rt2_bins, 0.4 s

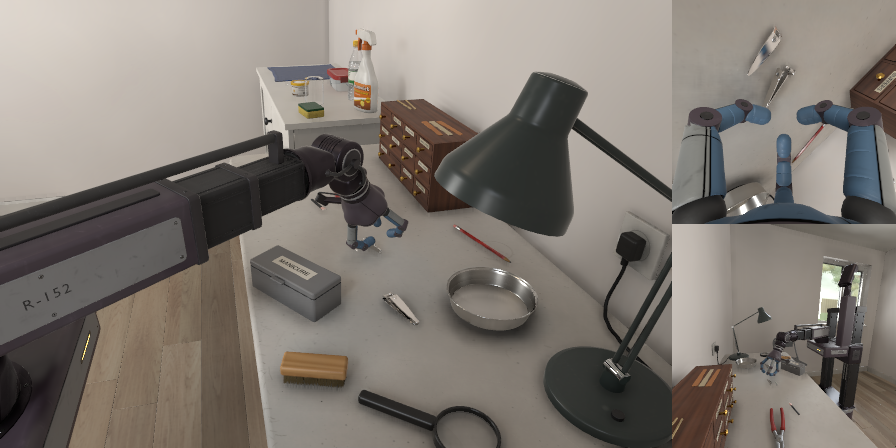R 653 405 41, 46 31 -84, 80 26 53, 32, tips 0 -24 133, 21 12 132, -21 12 132. Camera 360 -426 541, 20 86 -48, 97 -23 -1

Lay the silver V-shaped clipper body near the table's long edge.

0 128 128 108 96 174 124 196 128 128 128 128 128 128 128 128 128
